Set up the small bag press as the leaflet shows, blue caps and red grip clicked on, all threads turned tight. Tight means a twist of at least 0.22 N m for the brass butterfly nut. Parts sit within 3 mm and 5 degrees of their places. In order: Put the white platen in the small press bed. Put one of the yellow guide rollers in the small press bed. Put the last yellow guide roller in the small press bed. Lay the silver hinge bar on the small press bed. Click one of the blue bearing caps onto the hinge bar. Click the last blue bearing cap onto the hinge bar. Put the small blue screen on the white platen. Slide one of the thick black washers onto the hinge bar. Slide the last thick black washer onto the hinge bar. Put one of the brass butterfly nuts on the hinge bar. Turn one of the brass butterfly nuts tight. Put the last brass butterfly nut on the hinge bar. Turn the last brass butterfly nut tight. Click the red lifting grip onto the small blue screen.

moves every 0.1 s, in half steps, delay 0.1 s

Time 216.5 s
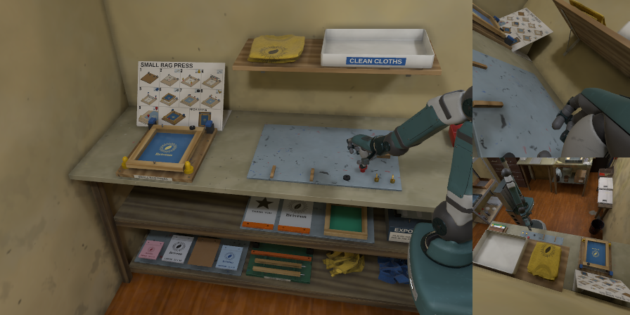C535 R585722555489595529467468589021t517522607i517572608m506543574e625619457

R500502500498500499500t500501500i500499500
R496516507493500496500
R494532517483500494500
R490544524476500490500
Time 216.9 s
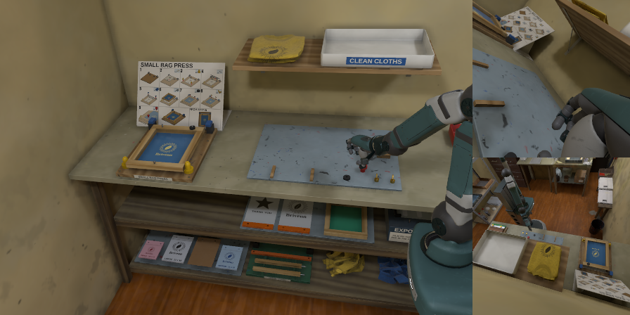C535 R585724556490596527467471590020t517522607i517571608m506543574e625619459

R489550526473500491500
R490548524476500490500
R491542522478500491500
R494532517483500494500
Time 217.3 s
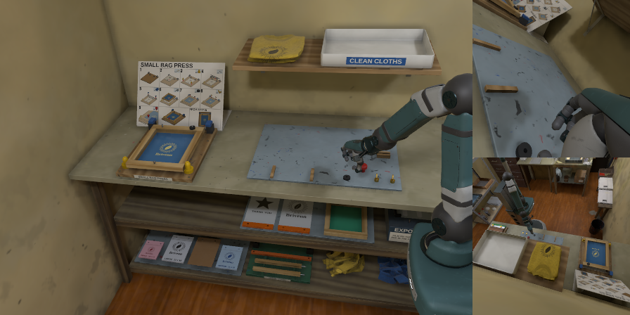C535 R583734560496599510465490593020t517523607i517571608m506543574e620621472

R494522511488500496500
R497512505495500497500
hold
hold
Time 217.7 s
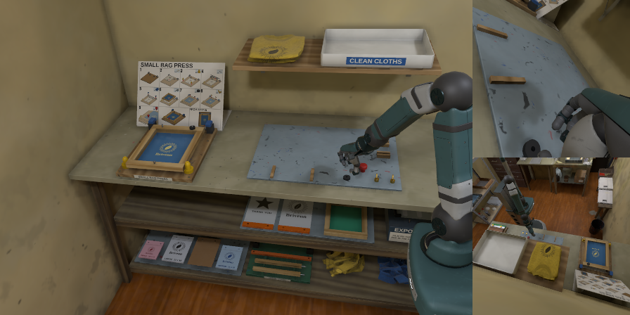C535 R582739562500600500465500594020t517523607i517571608m506543574e617623479

R500498500500500500500
hold
hold
R500518500
R500536500
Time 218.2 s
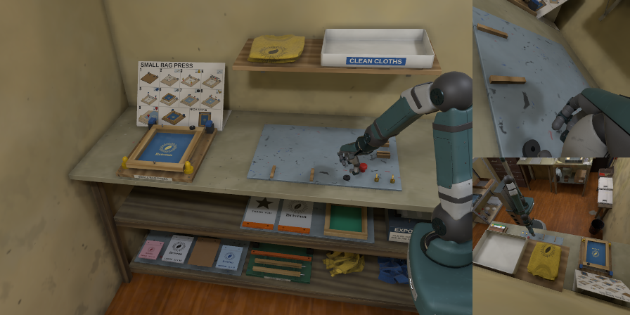C535 R582739562500600500465500594020t517523607i517571608m506543574e617623479

R499546502
R500544500
R500536500
R500526500
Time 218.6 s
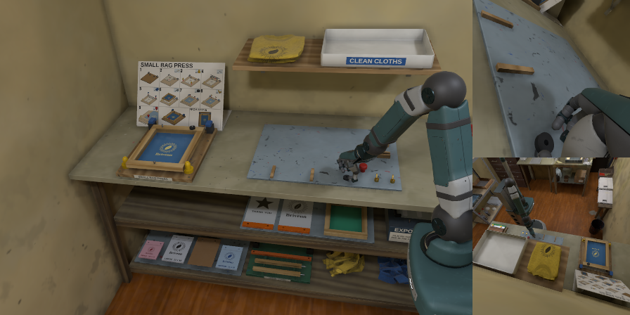C535 R582748562500600500465500594019t517523607i517571608m506543574e615626486

R500514500
R501506498
hold
hold
Rt500504500i500496501
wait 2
